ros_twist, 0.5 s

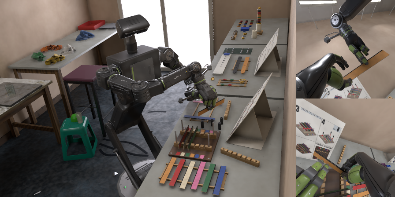R 521 105 235, -14 1 -99, 99 2 -14, 0, tips 15 38 125, 24 53 125, 6 52 126, -10 42 56, -22 42 51. L 484 181 236, 96 -5 -26, -26 5 -97, 35, tips 15 -22 125, 24 -72 125, 6 -72 125, -10 -41 64, -22 -40 58. Base. Camera 1525 -943 1051, -74 50 -45, 60 79 -13

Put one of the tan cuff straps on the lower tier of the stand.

right_twist: {linear: {x: -0.038, y: -0.089, z: -0.182}, angular: {x: 0.04, y: -0.21, z: 0.60}}
right_gripper: {position: 0.000}
right_thumb: {thumb_x: 0.000, thumb_y: 0.000, thumb_z: 0.000}
right_index: {index_x: 0.000, index_y: 0.000, index_z: 0.000}
right_middle: {middle_x: 0.000, middle_y: 0.000, middle_z: 0.000}
right_ring: {ring_x: 0.000, ring_y: 0.000, ring_z: 0.000}
right_little: {little_x: 0.000, little_y: 0.000, little_z: 0.000}
left_twist: {linear: {x: -0.004, y: 0.006, z: 0.000}, angular: {x: 0.22, y: 0.62, z: -0.32}}
left_gripper: {position: 0.035}
left_thumb: {thumb_x: 0.000, thumb_y: 0.000, thumb_z: 0.000}
left_index: {index_x: 0.000, index_y: 0.000, index_z: 0.000}
left_middle: {middle_x: 0.000, middle_y: 0.000, middle_z: 0.000}
left_ring: {ring_x: 0.000, ring_y: 0.002, ring_z: 0.003}
left_little: {little_x: 0.001, little_y: 0.004, little_z: 0.003}
cmd_vel: {linear: {x: 0.000, y: 0.000}, angular: {z: 0.000}}
